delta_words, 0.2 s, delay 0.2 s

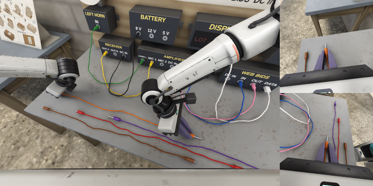R 191 459 140, 61 76 -22, -34 0 -94, 13. L -396 459 344, -61 77 21, 32 0 95, 13. Base. Head 0 54. Camera 478, 0 81 59, 100 0 0

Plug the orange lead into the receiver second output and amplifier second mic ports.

R left 11 up 45 away 12 ccw 3 close 13 L right 14 up 46 away 1 cw 3 close 13 B500500500
